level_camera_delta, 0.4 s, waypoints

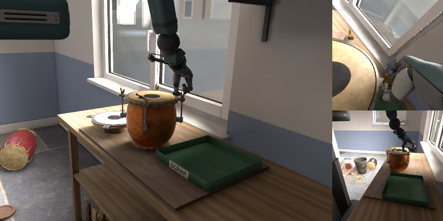R 73 267 1059, 0 100 0, 66 0 76, 13, tips 17 27 107, 17 66 108, 6 43 74. Camera 1274, 1 30 96, 100 -4 0

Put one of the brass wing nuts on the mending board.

R500509500500500500499t500500499i499500500m500500501
